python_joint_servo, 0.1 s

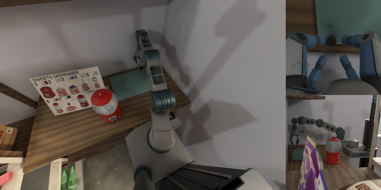R joints 24 -14 62 34 -1 84 -56, 740 -158 94, 0 0 -100, 68 73 0, 54, tips 0 -36 157, 37 0 157, 0 36 157, -37 0 157. Torso joints 586. Base. Camera 5 135 706, 51 -22 -83, -39 -92 0
arm.servo_j([0.415, -0.240, 1.081, 0.593, -0.024, 1.469, -0.969])
arm.gripper.move(0.054)
arm.move_thumb(0.000, -0.036, 0.157)
arm.move_index(0.037, 0.000, 0.157)
arm.move_middle(0.000, 0.036, 0.157)
arm.move_ring(-0.037, 0.000, 0.157)
torso.move(0.586)
base.move(0.000, 0.000, 0.000)

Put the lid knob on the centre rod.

arm.servo_j([0.421, -0.238, 1.118, 0.601, -0.016, 1.423, -0.984])
arm.move_index(0.037, 0.000, 0.156)
arm.move_middle(0.000, 0.037, 0.157)
